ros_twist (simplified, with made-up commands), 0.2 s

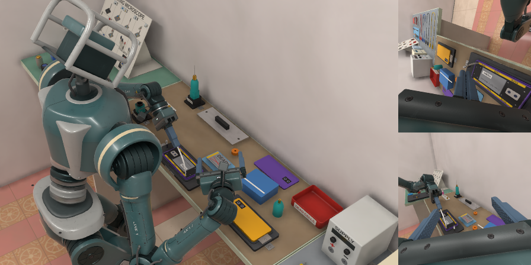R 300 -290 275, 58 81 -7, 81 -56 20, 110. L 316 -18 133, 0 -77 -64, 0 64 -77, 0. Base. Camera -321 -1067 1203, 44 63 -64, 82 -57 0

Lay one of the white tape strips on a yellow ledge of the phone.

right_twist: {linear: {x: 0.000, y: 0.000, z: 0.000}, angular: {x: 0.00, y: 0.00, z: 0.00}}
right_gripper: {position: 0.110}
left_twist: {linear: {x: 0.002, y: 0.081, z: -0.068}, angular: {x: 0.00, y: 0.00, z: 0.00}}
left_gripper: {position: 0.000}
cmd_vel: {linear: {x: 0.000, y: 0.000}, angular: {z: 0.00}}
